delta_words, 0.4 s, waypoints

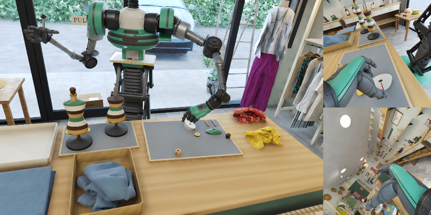R -529 221 1078, 79 -17 -58, -61 -22 -76, 96, tips 15 -12 123, 21 106 124, 4 106 125, -13 107 122, -28 104 102. L 208 630 1047, -15 92 37, 93 0 36, 54, tips 15 1 125, 16 -94 126, 7 -43 74, -10 -40 66, -21 -39 60. Base. Camera 697, 3 48 88, 100 -7 0

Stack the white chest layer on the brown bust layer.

R right 0 L right 1 down 23 near 1 tipaway 0 close 12t500490500i499510500m500500500l500500500 B500500500
